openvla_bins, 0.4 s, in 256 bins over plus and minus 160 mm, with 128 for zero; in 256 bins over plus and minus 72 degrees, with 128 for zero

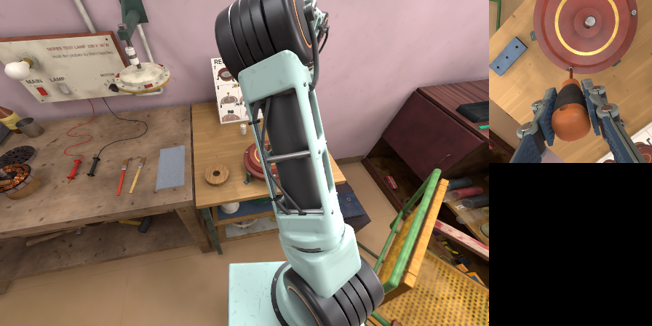R 163 -163 706, 0 63 78, -96 -22 17, 31. Base. Camera 670, 0 -62 -78

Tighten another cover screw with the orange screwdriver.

127 127 128 128 185 198 2 128 128 128
